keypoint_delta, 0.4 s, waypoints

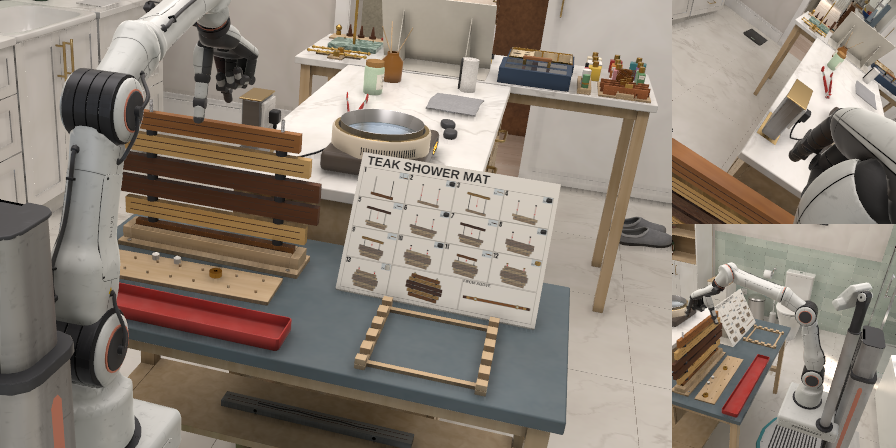R -218 505 1698, -3 100 1, 25 0 97, 99, tips 22 -15 175, 21 148 176, 9 62 106, -14 57 94, -30 55 85. Base. Camera 856, 3 41 91, 100 -7 0

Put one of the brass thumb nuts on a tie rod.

R494500476505499520495499482t500514501i500484502m500500500r500500499l501500499 B500500500
